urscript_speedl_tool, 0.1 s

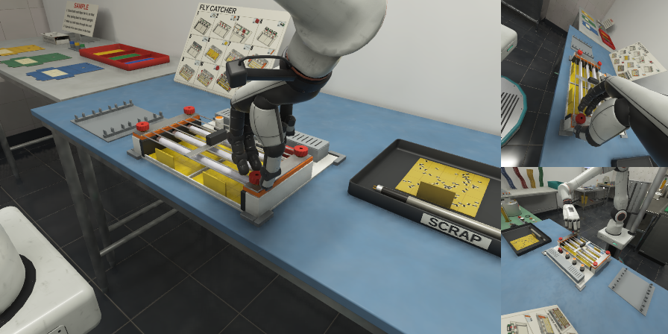R 16 293 489, 2 100 1, -46 0 89, 35, tips 21 38 176, 34 94 178, 9 95 178, -14 57 94, -30 56 85. Base. Camera 380, 1 50 86, 100 -1 0

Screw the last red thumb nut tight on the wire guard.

speedl(in_tool([-0.007, 0.003, 0.005, 0.02, -0.07, -0.93]), a=5)
rq_move(190)
set_thumb([0.000, 0.000, 0.000])
set_index([0.000, 0.000, 0.000])
set_middle([0.000, 0.000, 0.000])
set_ring([0.000, 0.000, 0.000])
set_little([0.000, 0.000, 0.000])
set_base([0.000, 0.000, 0.00])
